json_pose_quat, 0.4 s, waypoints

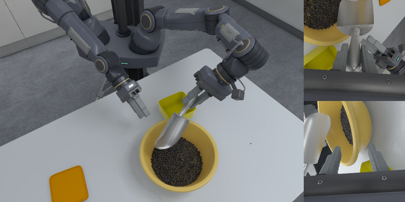R 575 264 124, 47 67 -57, -33 -47 -82, 48. L 569 417 225, 27 -61 -75, 11 -75 65, 22. Camera 1002 393 778, -59 -13 -79, -20 98 -1
{"right": {"position": [0.575, 0.264, 0.124], "rotation": [0.440, -0.845, 0.268, -0.140], "gripper": 0.048}, "left": {"position": [0.569, 0.417, 0.225], "rotation": [0.338, 0.929, 0.100, 0.111], "gripper": 0.022}}

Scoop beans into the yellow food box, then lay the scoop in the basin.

{"right": {"position": [0.580, 0.271, 0.117]}, "left": {"rotation": [0.339, 0.929, 0.100, 0.112], "gripper": 0.000}}
